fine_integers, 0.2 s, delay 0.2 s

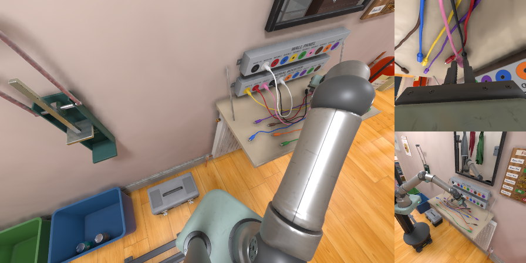R 813 46 935, 57 9 -82, -15 99 1, 13. Camera -12 190 1476, 42 31 -85, 59 -81 0
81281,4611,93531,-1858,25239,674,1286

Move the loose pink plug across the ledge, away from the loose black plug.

80941,-1618,94151,1875,25201,-549,0
